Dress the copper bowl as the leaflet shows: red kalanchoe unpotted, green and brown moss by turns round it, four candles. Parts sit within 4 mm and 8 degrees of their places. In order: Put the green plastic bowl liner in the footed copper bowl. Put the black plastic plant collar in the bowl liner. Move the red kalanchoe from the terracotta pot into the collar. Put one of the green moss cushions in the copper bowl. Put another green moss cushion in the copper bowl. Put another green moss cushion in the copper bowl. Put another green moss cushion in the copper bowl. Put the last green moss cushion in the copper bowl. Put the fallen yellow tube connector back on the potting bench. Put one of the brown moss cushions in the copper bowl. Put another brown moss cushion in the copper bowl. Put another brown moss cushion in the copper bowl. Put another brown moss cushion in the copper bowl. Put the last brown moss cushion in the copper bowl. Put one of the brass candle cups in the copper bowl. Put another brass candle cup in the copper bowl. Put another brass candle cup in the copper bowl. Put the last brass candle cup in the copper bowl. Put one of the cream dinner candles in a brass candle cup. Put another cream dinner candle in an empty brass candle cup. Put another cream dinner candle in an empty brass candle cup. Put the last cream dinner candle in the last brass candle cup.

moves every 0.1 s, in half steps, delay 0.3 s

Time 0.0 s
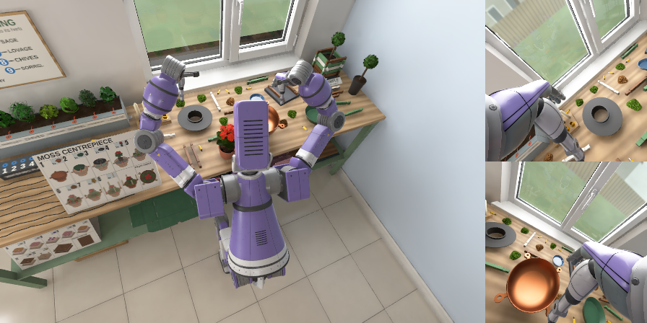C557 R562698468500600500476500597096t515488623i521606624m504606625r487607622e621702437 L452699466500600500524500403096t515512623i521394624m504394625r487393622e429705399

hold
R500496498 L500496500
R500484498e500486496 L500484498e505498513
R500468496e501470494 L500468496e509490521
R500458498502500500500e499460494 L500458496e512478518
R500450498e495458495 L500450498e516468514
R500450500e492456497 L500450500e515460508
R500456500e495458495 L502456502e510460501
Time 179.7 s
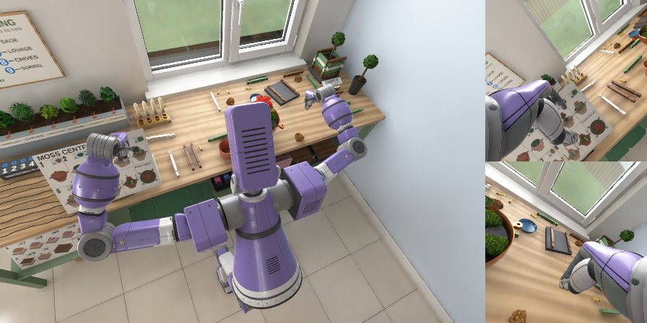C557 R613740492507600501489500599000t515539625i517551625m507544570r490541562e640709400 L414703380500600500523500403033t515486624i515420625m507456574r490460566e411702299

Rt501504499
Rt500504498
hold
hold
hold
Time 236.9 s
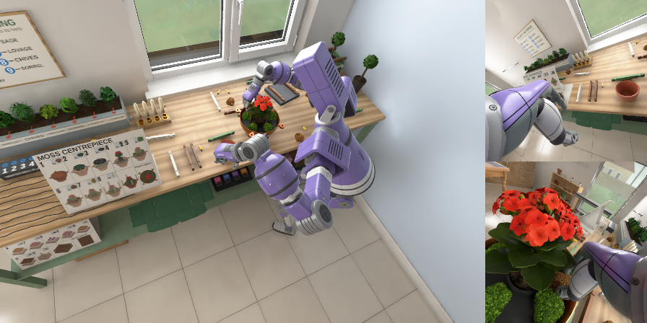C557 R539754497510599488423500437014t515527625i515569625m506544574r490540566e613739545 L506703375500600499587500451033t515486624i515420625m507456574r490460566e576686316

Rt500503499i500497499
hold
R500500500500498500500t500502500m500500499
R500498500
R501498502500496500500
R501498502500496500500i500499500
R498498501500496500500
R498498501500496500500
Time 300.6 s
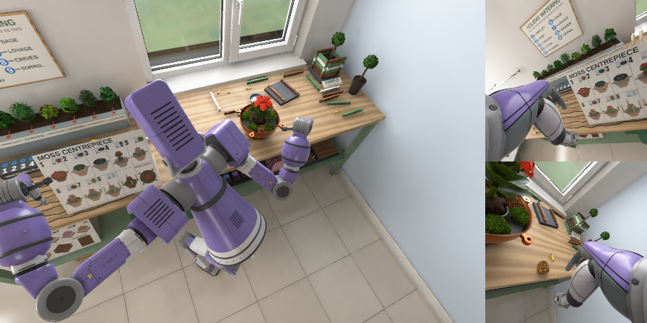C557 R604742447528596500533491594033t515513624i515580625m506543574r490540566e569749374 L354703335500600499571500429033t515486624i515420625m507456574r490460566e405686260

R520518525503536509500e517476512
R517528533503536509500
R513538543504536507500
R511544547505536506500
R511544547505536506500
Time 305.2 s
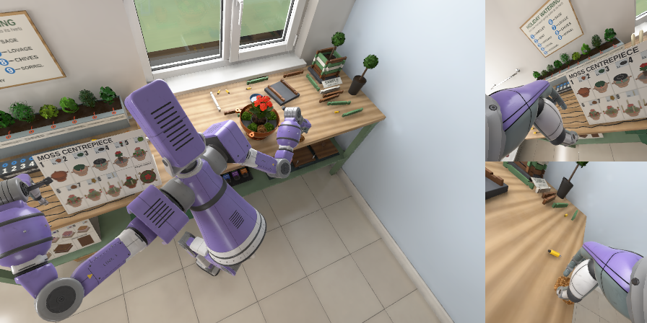C557 R612775477502600494593500536010t515528624i516562624m507543566r490541559e569755402 L354703335500600499571500429033t515486624i515420625m507456574r490460566e405686260

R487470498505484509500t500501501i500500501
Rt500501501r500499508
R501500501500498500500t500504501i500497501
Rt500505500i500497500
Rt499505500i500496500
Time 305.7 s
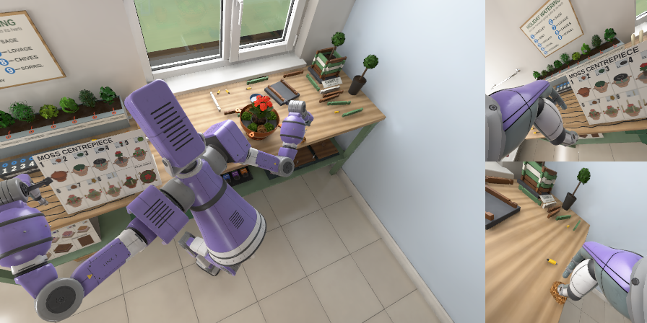C557 R609761476498600498588503547006t515530624i516560625m507544573r490540565e572750402 L354703335500600499571500429033t515486624i515420625m507456574r490460566e405686260

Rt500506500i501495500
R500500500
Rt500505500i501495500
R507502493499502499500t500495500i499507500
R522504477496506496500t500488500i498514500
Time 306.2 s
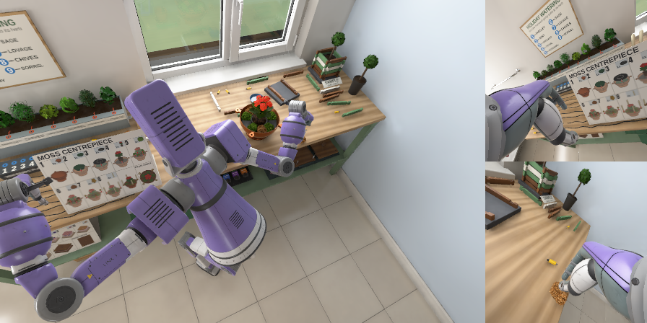C557 R609761476498600498588503548000t515538625i516554626m507544575r490540566e572750402 L354703335500600499571500429033t515486624i515420625m507456574r490460566e405686260

R532508464495510494500t500483500i498518500
R531508463495510494500t500481500i499519500
R524506472495508494500t500484500i500515500
hold
hold
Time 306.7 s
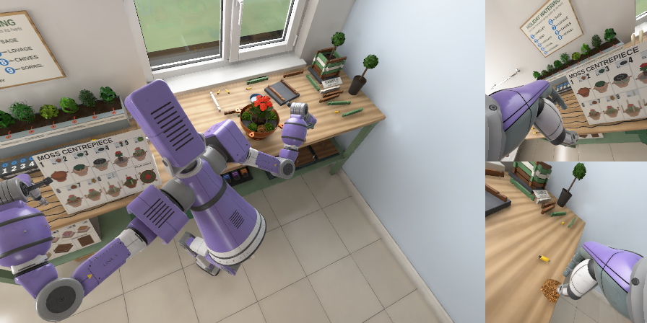C557 R614762471501600495590501543014t515527625i515568626m507544575r490540566e573750400 L354703335500600499571500429033t515486624i515420625m507456574r490460566e405686260

R500500500
hold
R497510506
R491530517500498500500
R488550525
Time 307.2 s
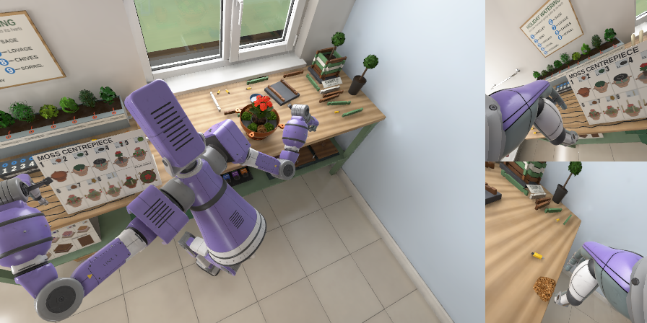C557 R616763468503600493591500541033t515514625i515580626m507544575r490540566e573749398 L354703335500600499571500429033t515486624i515420625m507456574r490460566e405686260

R488564528500498500500
R491564522
R495554510501498499500
R499538501
hold
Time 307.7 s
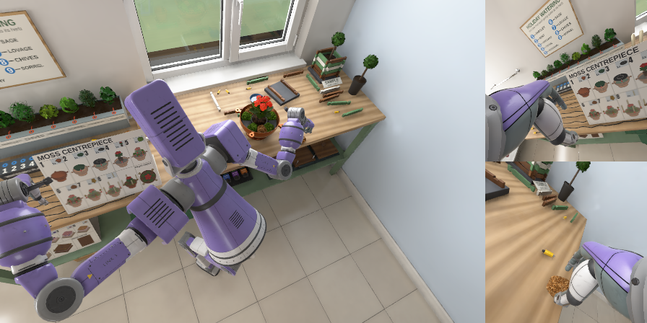C557 R614774474503600493591500542033t515513625i515580626m507544575r490540566e570753399 L354703335500600499571500429033t515486624i515420625m507456574r490460566e405686260

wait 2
R500500500
Rt500504500i500497500
Rt500507500i500495500
Ri500495500
Rt500505500i500493500
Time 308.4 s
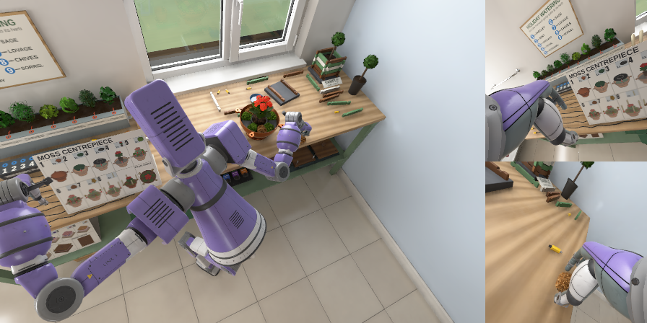C557 R613781474503600494591500542033t515514625i515580626m507544575r490540566e568757398 L354703335500600499571500429033t515486624i515420625m507456574r490460566e405686260

Rt500505500i500493500
Rt500505500i500493500
Rt500505499i500493499
Rt500502499i500496499
Rt500505499i500494499m500500498r500500498
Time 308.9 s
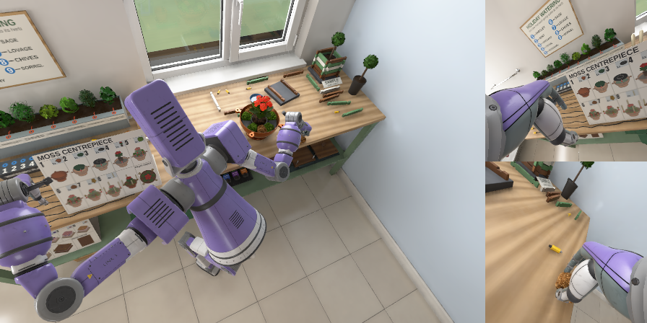C557 R613781474503600494591500542020t515522625i515570626m507544575r490540566e568757398 L354703335500600499571500429033t515486624i515420625m507456574r490460566e405686260

Rm500500497r500500497
Rm500500497
Ri501495499m500500497r500500497
hold
Rt500505499m500500497r500501498
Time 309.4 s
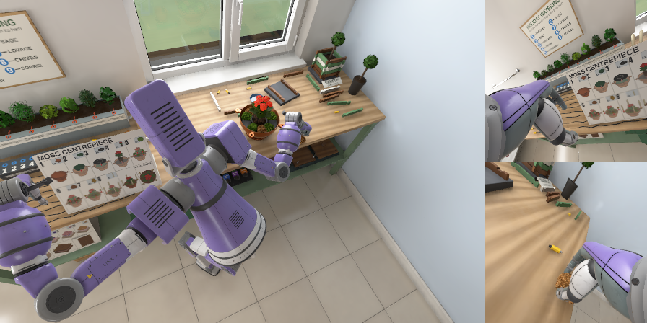C557 R613781474503600494591500543018t515523625i515568626m507544572r490540564e568757398 L354703335500600499571500429033t515486624i515420625m507456574r490460566e405686260

Rt500506499r500501498
Rm500500498
R495500510i500495499
R491498522m500500499
R488498528r500500499
R486498529m500500499
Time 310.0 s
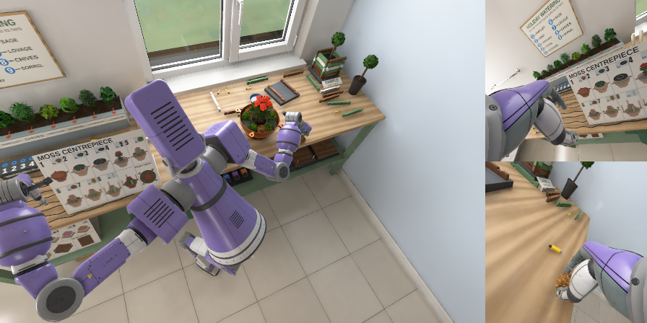C557 R613781474503600494591500543017t515524624i515567626m507544568r490541560e568757398 L354703335500600499571500429033t515486624i515420625m507456574r490460566e405686260

R486498526t501507499i501493499
R488494525
R488490525m500500499
R489486524i501493498
R491482522r500501499
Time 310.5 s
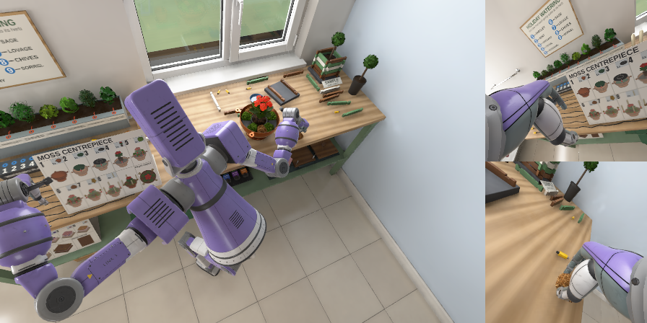C557 R610780481503600494591500542016t515525624i515567626m507544567r490541559e568756404 L354703335500600499571500429033t515486624i515420625m507456574r490460566e405686260

R491480520t500507498
R494488511m500500499
hold
hold
R500468500501498501500
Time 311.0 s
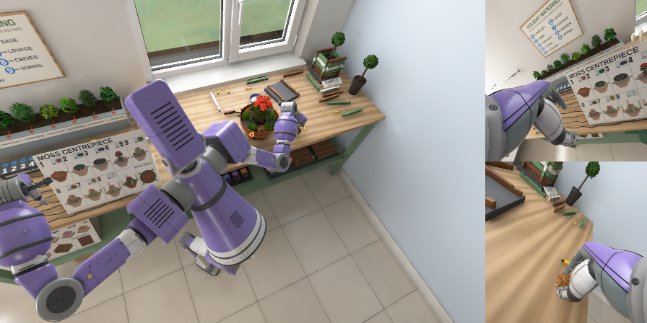C557 R607776487503600494591500542015t515525624i515566625m507544566r490542559e569754410 L354703335500600499571500429033t515486624i515420625m507456574r490460566e405686260

R499436499503496503500t501507499i501493498r500500499
R490434493505488506500m500500499
R485444487507478510500
R482456484509472513500
R482462484511468514500
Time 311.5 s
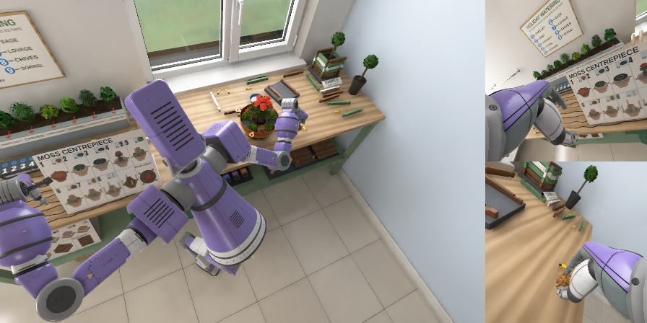C557 R607769488502600495590500544014t515526624i515565625m507544565r490542558e570752412 L354703335500600499571500429033t515486624i515420625m507456574r490460566e405686260

R481464482512468516500
R479462484512468516500
R479462484512468516500
R481464482512468516500e512486481
R482466484512470516500e521472467
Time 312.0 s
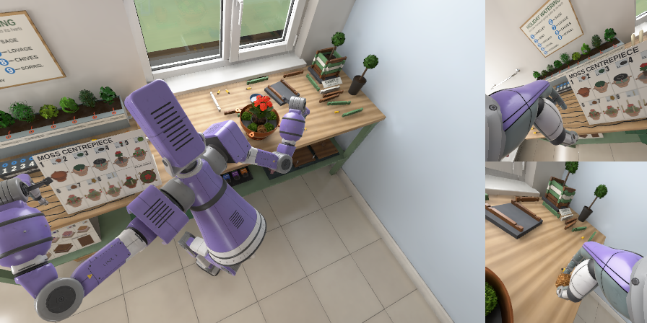C557 R602757484491600503575505566014t515526624i516565625m507544564r490542557e571751408 L354703335500600499571500429033t515486624i515420625m507456574r490460566e405686260

R481464482512468516500e522466465
R479462484512468516500e516470474
R481464485512470516500e513474479
R481464485512468516500e513474482
R478466485511468514500e513472482
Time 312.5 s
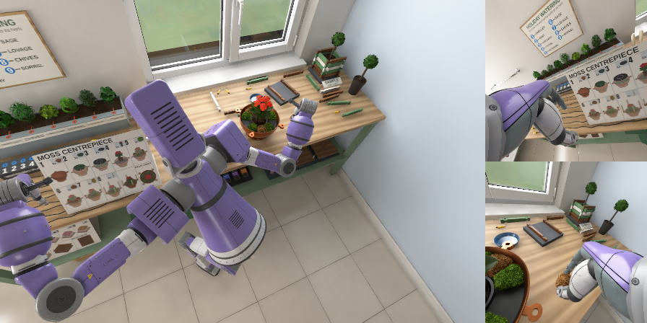C557 R595746480475596510551505586013t516526624i516565625m507544564r490542557e575747401 L354703335500600499571500429033t515486624i515420625m507456574r490460566e405686260

R465480492509474513500e505490490
R450496500507484510500
R443512507503492506500
R447520511
R469514508
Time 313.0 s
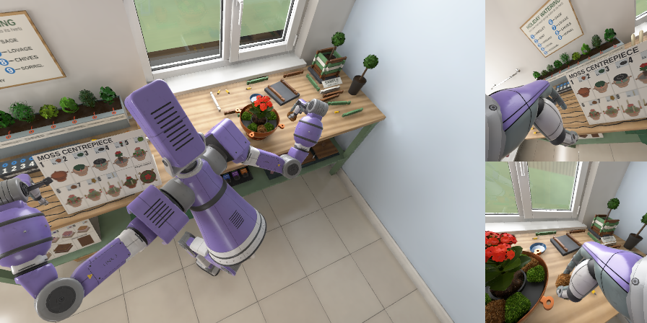C557 R588737476460591510525501597013t516526624i516565625m507544564r490542557e577741396 L354703335500600500571500429033t515486624i515420625m507456574r490460566e405686260

hold
hold
hold
R477514508500498500500
R456528514
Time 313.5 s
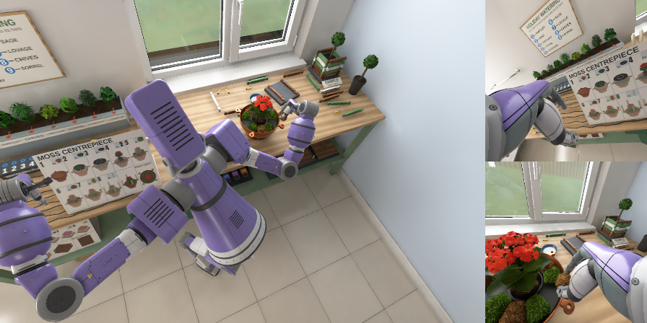C557 R577740477457590510522500598013t516526624i516565625m507544564r490542557e575746396 L354703335500600499571500429033t515486624i515420625m507456574r490460566e405686260

R456534514
R467532509
R481530504
R491530503
R499526501
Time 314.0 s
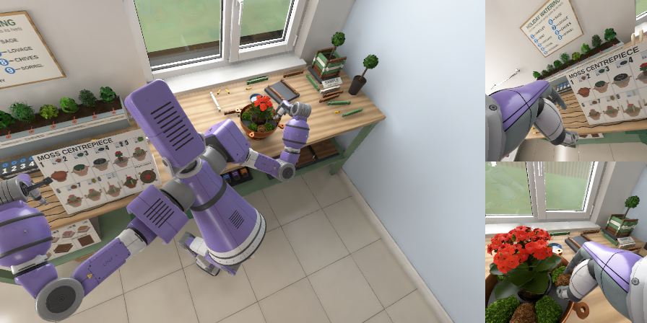C557 R570746480457590509521500598013t516526624i516565625m507544564r490542557e573749396 L354703335500600499571500429033t515486624i515420625m507456574r490460566e405686260

R503522500
R509518497
R510512496
R507506499
R503502500
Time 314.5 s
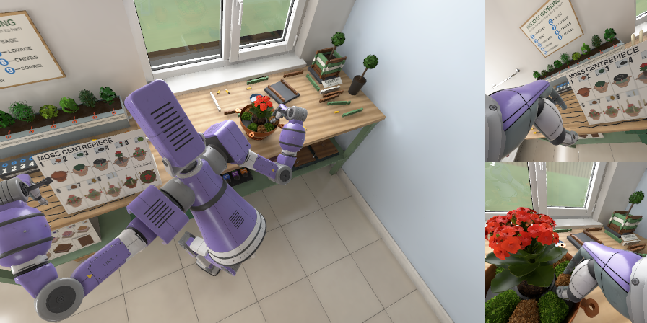C557 R568753480457590509521500598013t516526624i516565625m507544564r490542557e570754394 L354703335500600499571500429033t515486624i515420625m507456574r490460566e405686260

hold
hold
Rt499503499i500497499
Rt499500500i500499500
Rt500499500i500501500
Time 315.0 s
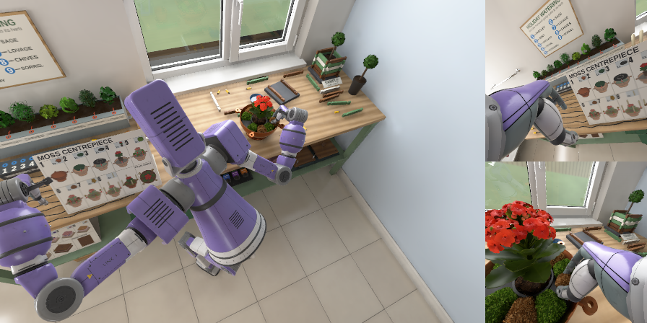C557 R569754480457590509521500598013t516526624i516565625m507544564r490542557e570754393 L354703335500600499571500429033t515486624i515420625m507456574r490460566e405686260

Rt500498500i500502500
Rt500498500i500502500
Rt500497500i500503500
Rt500497500i500503500
hold
Ri500502500m500500502r500499501
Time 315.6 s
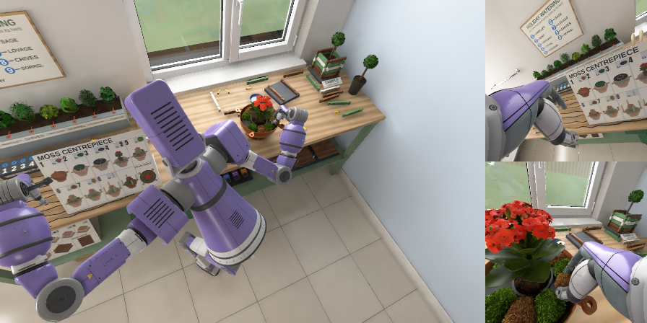C557 R570754480457590509521500598018t517523624i516567625m507544564r490542557e570754393 L354703335500600499571500429033t515486624i515420625m507456574r490460566e405686260

Rt499500500i500502500m500499505r500499505
Rt499500500i500502500m499500506
Rm499500506r500499506
Rt499500500m499500505r500499504
Rm500500502r500499503
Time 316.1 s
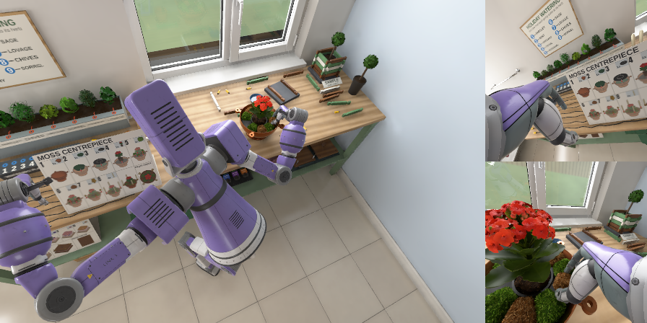C557 R570754480457590509521500598022t516521624i516571625m507543568r490541560e570754393 L354703335500600499571500429033t515486624i515420625m507456574r490460566e405686260

R500494500m500500502
R500484500
R504466499i499500500
R513446496
R524442494
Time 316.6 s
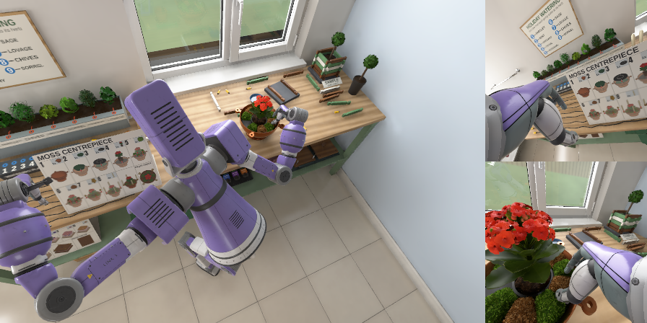C557 R570753480457590509521500598022t515521624i516572625m506543573r490540566e570754393 L354703335500600499571500429033t515486624i515420625m507456574r490460566e405686260

R534454493
R533472494
R516490496
hold
hold
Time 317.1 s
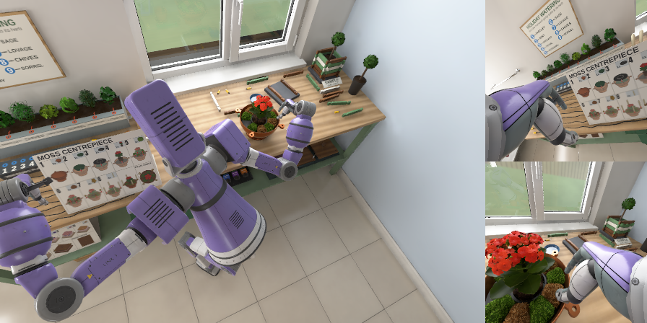C557 R576741479457590509521500598022t515521624i515573625m506543574r490540566e575746396 L354703335500600499571500429033t515486624i515420625m507456574r490460566e405686260

R497466500e508484514
R494428500e519460523
R491406503501498499500e531428509
R489398502500496497500e534404495
R484398501500494497500e527406499
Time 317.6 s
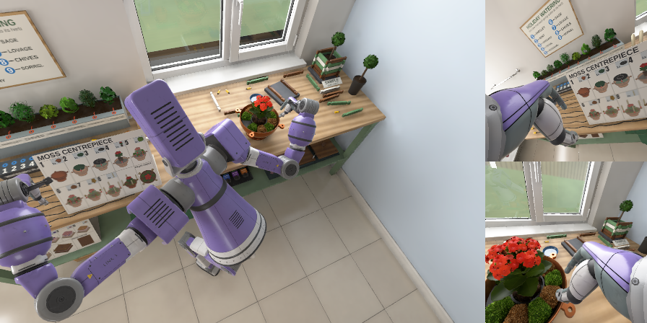C557 R576735478457590509521500598022t515521624i515573625m506543574r490540566e576744397 L354703335500600499571500429033t515486624i515420625m507456574r490460566e405686260

R474406502501492499500e518420516
R456428503503486497500
R436452505503480494500
R416474507503472492500
R401490508505468490500
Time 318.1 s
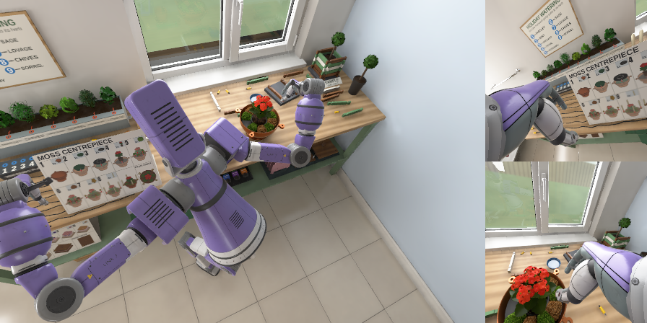C557 R571709479459591508515499599022t515521624i515573625m506543574r490540566e583721400 L354704335500600499571500429033t515486624i515420625m507456574r490460566e405686260

R392496508506466489500
R389498508506464489500
R389500508506464489500e491496558
R389500508506464489500e485498569
R389500508506464489500e481492573
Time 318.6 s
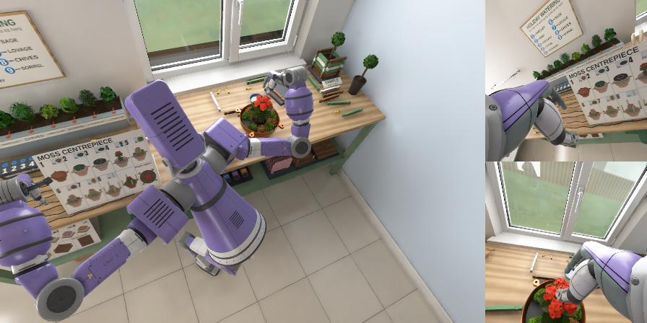C557 R546704480467594501488495599022t515521624i515573625m506543574r490540566e583716409 L354703335500600499571500429033t515486624i515420625m507456574r490460566e405686260

R392500508505466487500e479482569
R389500508505464487500e472478576
R389500508506464489500e459486588
R389500508506464489500e449488592
R391500506506466489500e441482589
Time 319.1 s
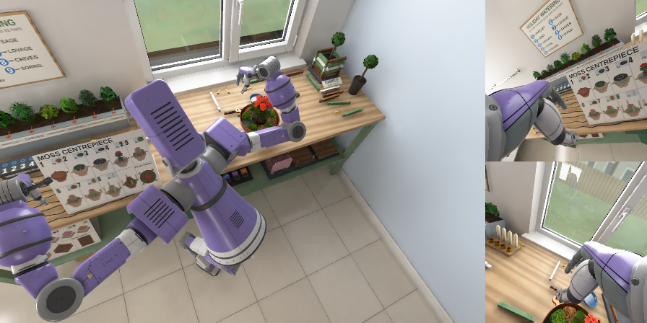C557 R517704482479598497455493589022t515521624i515573625m506543574r490540566e579713427 L354703335500600499571500429033t515486624i515420625m507456574r490460566e405686260

R389500505505466490500e431486590
R391498506505466490500
R391498506506466489500
R394500507506466489500
R411500504506472492500
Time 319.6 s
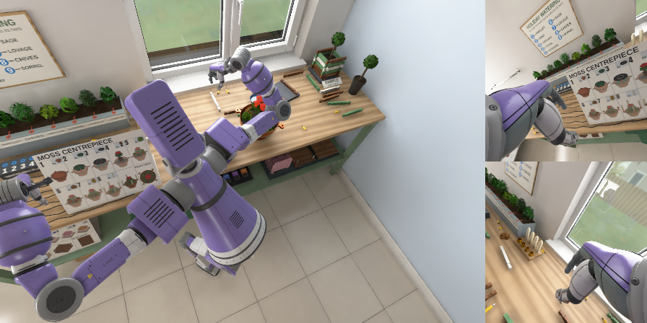C557 R487704483491600496427496569022t515521624i515573625m506543574r490540566e563709451 L354703335500600499571500429033t515486624i515420625m507456574r490460566e405686260

R432502504506478495500
R466500502503488497500
R490500501
hold
hold
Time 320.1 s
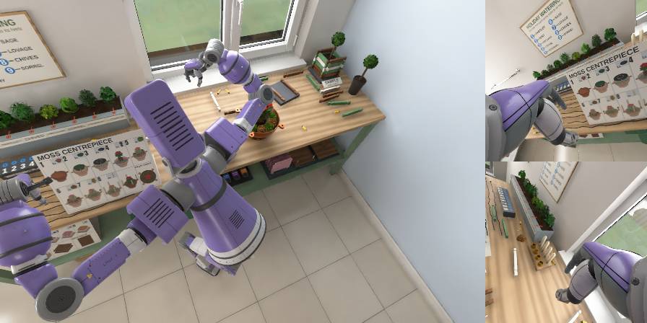C557 R464704485500600500412500547022t515521624i515573625m506543574r490540566e544702466 L354703335500600499571500429033t515486624i515420625m507456574r490460566e405686260

hold
R501490499501500501500e506488497 L500490500e500494500
R501474499e510468493 L501474499e500480500
R501456499e507452493 L501458499501500501500e503462500
R501446499e503444494 L501448499e506450500
R500448500e506444495 L500448500e506446500
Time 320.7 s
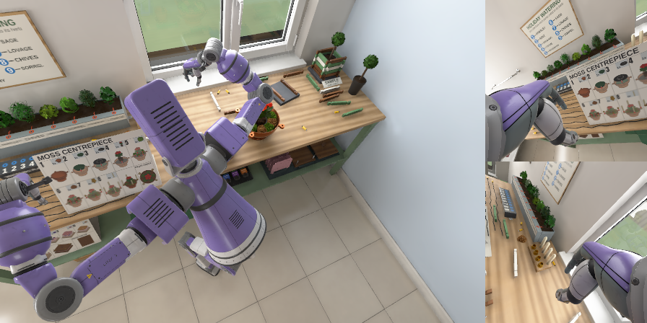C557 R464702485500600500412500547022t515521624i515573625m506543574r490540566e543701467 L354702335500600500571500429033t515486624i515420625m507456574r490460566e405685260

R500458500e509448492 L500456500e504450499
R500456500e509446492 L500454500e504450499
R500456500e510446490 L500456500e504450499
R500460500e512444489 L500460500e504450499
R499472501e514448489 L499472501e503456497
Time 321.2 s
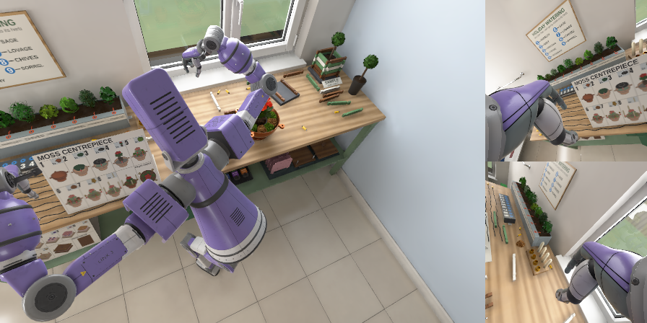C557 R464689485500600500412499547022t515521624i515573625m506543574r490540566e544687465 L354688335499600500571501429033t515486624i515420625m507456574r490460566e406673260

Re513462491 L497488503499500499500e500472497
R499500501
L500504500
hold
R500496500500500500500
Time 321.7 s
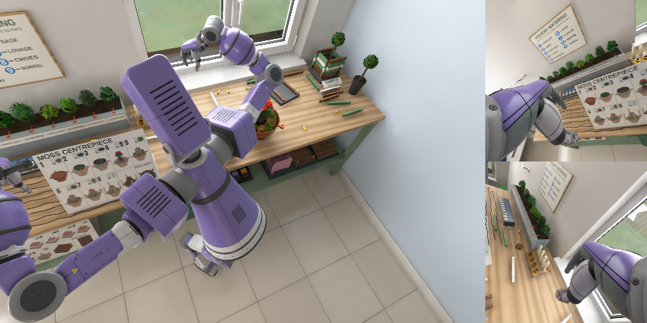C557 R464681485500600500412500547022t515521624i515573625m506543574r490540566e547673463 L354681335500600499571500429033t515486624i515420625m507456574r490460566e407660259

hold
B500501497
B501503491
B502506481
B503510471
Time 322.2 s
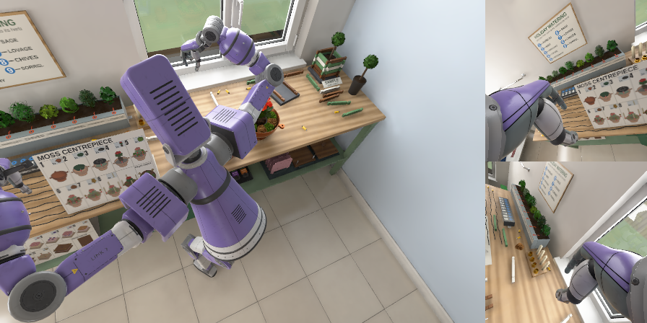C557 R464682485500600500412500547022t515521624i515573625m506543574r490540566e547673463 L354681335500600499571500429033t515486624i515420625m507456574r490460566e407661259

B504513463
B505516455
B506518447
B507520440
B508522434
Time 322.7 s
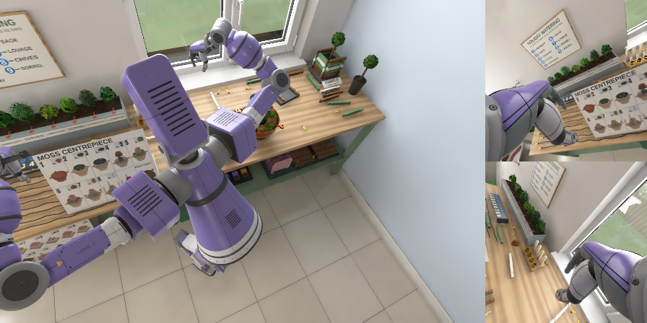C557 R473682484500600500417500556022t515521624i515573625m506543574r490540566e554673455 L349681347500600499563500422033t515486624i515420625m507456574r490460566e396661264

B509524428
B510525425
B510526422
L499500502 B510527421
B510527419
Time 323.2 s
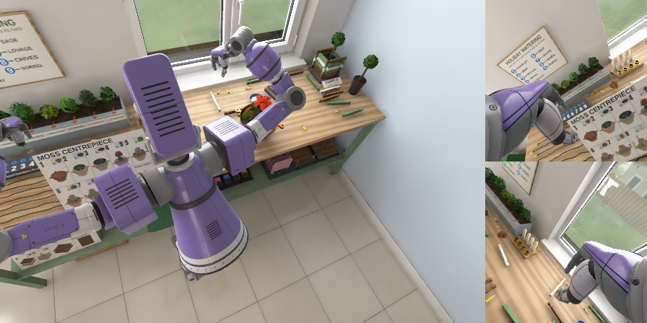C557 R497681479500600500433500574022t515521624i515573625m506543574r490540566e567673432 L343681376500600499542500409033t515486624i515420625m507456574r490460566e369661283

B510527420
B510526420
B509526423
B509524428
B508522435
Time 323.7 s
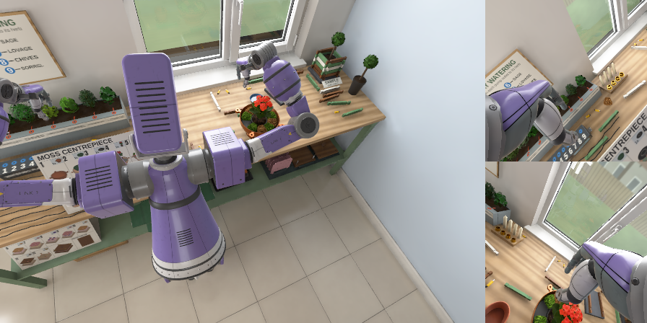C557 R522681464500600500458499591022t515521624i515573625m506543574r490540566e575673399 L344681412499600499513500401033t515486624i515420625m507456574r490460566e342661316

B507520439
B506518446
B505516454
B504512464
B503510471
